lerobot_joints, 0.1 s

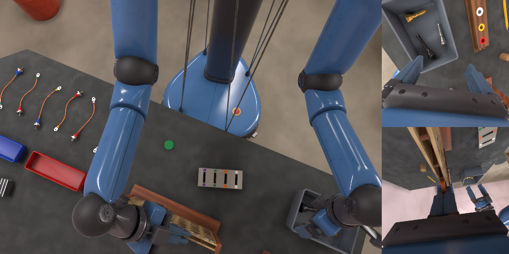R joints -6 34 77 44 -94 -64, 646 -2 224, 12 71 -69, -99 17 0, 5. L joints 15 14 104 2 -105 -143, 540 328 139, 23 3 -97, 76 -63 16, 94. Torso joints 738. Camera 525 -10 855, -20 -5 -98, -24 97 0
{"right_j1.pos": -5.9, "right_j2.pos": 33.6, "right_j3.pos": 77.3, "right_j4.pos": 44.0, "right_j5.pos": -94.0, "right_j6.pos": -64.3, "right_grip.pos": 5, "left_j1.pos": 14.5, "left_j2.pos": 14.0, "left_j3.pos": 104.2, "left_j4.pos": 1.9, "left_j5.pos": -104.7, "left_j6.pos": -142.6, "left_grip.pos": 100, "t1.pos": 738.1}

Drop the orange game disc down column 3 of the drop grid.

{"right_j1.pos": -5.9, "right_j2.pos": 33.6, "right_j3.pos": 77.0, "right_j4.pos": 44.0, "right_j5.pos": -93.7, "right_j6.pos": -64.5, "right_grip.pos": 23, "left_j1.pos": 14.5, "left_j2.pos": 14.0, "left_j3.pos": 104.2, "left_j4.pos": 1.9, "left_j5.pos": -104.7, "left_j6.pos": -142.6, "left_grip.pos": 100, "t1.pos": 738.1}
